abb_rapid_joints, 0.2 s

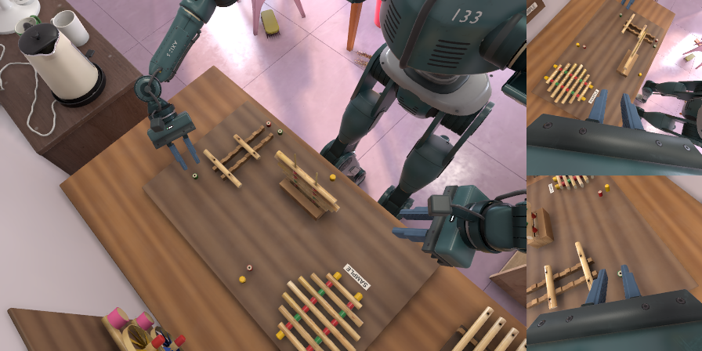R joints 82 46 -106 55 -33 59 -89, 594 -277 903, 17 68 -72, 97 -25 0, 25. L joints 97 71 -81 113 -65 72 -29, 431 214 1115, 18 -55 -81, -95 -30 0, 25. Torso joints 421. Base. Camera 679 217 1721, -21 -36 -91, -72 68 -10
T_ROB_R: MoveAbsJ [81.7,45.7,-105.9,54.6,-33.4,59.5,-89.4], vmax, fine, tool0;
T_ROB_R: g_MoveTo 25.3;
T_ROB_L: MoveAbsJ [97.0,70.8,-81.2,113.2,-64.5,72.0,-29.5], vmax, fine, tool0;
T_ROB_L: g_MoveTo 25.1;
Set_torso [420.6];
Set_base [0.0,0.0,0.0];

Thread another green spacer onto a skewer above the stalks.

T_ROB_R: MoveAbsJ [79.8,43.8,-105.2,50.4,-32.7,60.0,-91.0], vmax, fine, tool0;
Set_base [-0.2,0.0,0.0];
